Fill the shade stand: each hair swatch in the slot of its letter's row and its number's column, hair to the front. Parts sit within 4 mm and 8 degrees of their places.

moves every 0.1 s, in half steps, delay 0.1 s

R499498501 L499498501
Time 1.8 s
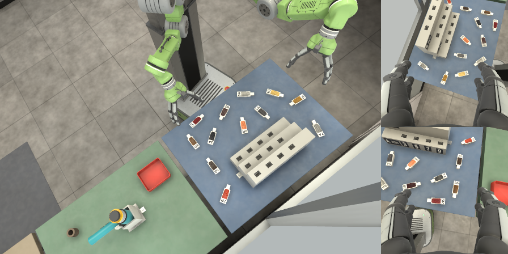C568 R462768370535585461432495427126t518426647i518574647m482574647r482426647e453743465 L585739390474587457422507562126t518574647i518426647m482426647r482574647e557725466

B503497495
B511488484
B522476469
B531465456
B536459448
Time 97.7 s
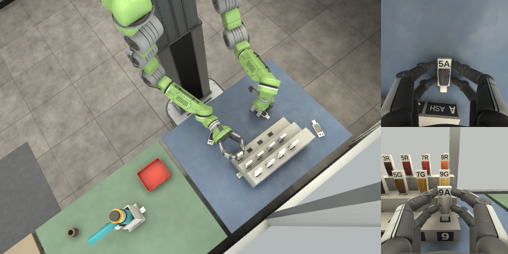C568 R515792324559499419419499441022t519482646i518520646m482519646r482481646e421764418 L547811383500600500575500567028t519522646i518478647m482478646r482523646e519757454

R499508501 L498506504t500498500i500505500m500505500r500496500
Lt500497499i500504499m500504499r500496499
Lt500490496i500514495m500514495r500486495
Lt500483493i500524490m500523490r500477490
Lt500482493i500526489m500525489r500475489
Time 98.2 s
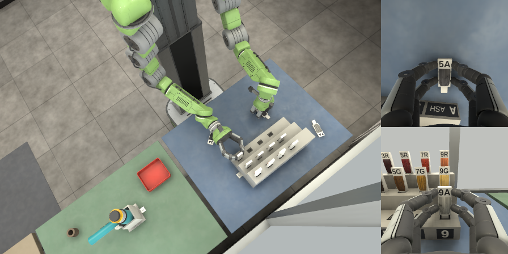C568 R515793324559499419419499441022t519482646i518520646m482519646r482481646e421764418 L547812383500600500574500567023t519519646i518480646m482481646r482520646e519758454

R499500501t500513495i500482493m500482493r500518493
R499506501t500504498i500493498m500494498r500507498
R500512503t500499500i500501500m500501500r500499500
R501510501t500499500i500501500m500501500r500499500
R500506500t500499500i500502500m500501500r500498500
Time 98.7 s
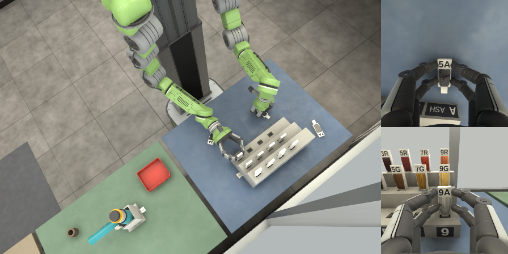C568 R515795324559499419419499441026t519480646i518522646m482521646r482479646e422764417 L547812383500600500574500567022t519519646i518481646m482481646r482519646e519757454

Rt500498500i500502500m500502500r500498500
Rt500494500i500505500m500505500r500494500
R495496507t500493500i500506500m500506500r500494500
R490492515i500504500r500495500
R484486523499506496500
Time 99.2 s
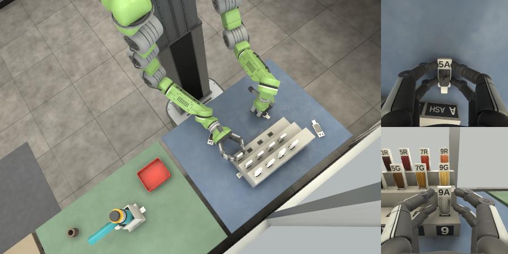C568 R514795325559499419419499441039t519473646i518528646m482527646r482473646e421764418 L547812383500600500575500567022t519519646i518481646m482481646r482519646e519757454

R479480527499514490500 L498502504
R475476523503522486500r500499500 L498494504500502497500
R474472516509528486500 L497484503499502496500
R476470503515530489500 L499468499499504493500
R476470492522528491500 L499458496498506489500
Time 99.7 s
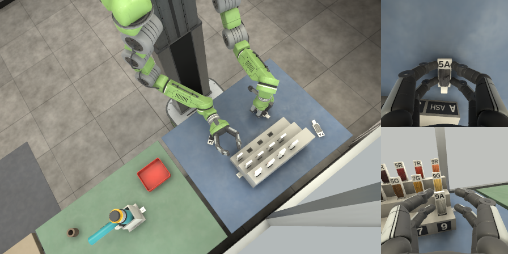C568 R507789329542499409410511459040t519472646i518528646m482528646r482472646e416762417 L547808383503600500576498565022t519519646i518481646m482481646r482519646e519757455

R478464479526526493500 L496458493498514483500
R476460471528524495500 L493464490502524479500
R473456462530524497500 L493478487508530476500
R472452458531522498500 L492492486511530476500
R472450455533520497500 L494498484511530476500
